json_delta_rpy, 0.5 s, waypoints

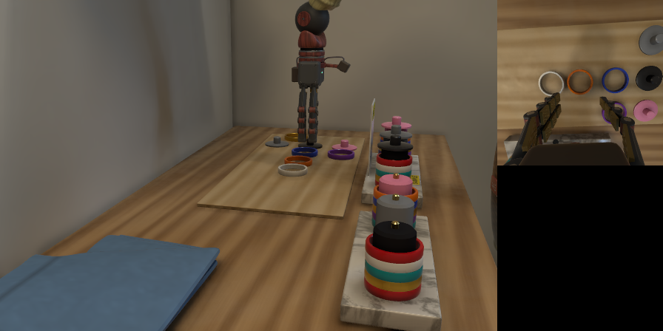R 582 -259 94, -1 2 -100, -10 -99 -1, 84. Base. Camera 506 1030 372, 17 -95 -27, -98 -18 -1

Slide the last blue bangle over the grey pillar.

{"arm": {"position": {"x": 21.2, "y": -102.4, "z": -33.3}, "rotation": {"roll": -0.7, "pitch": -0.4, "yaw": 0.0}}, "base": {"forward": 0.1, "left": -0.1, "turn_left": 0.0}}
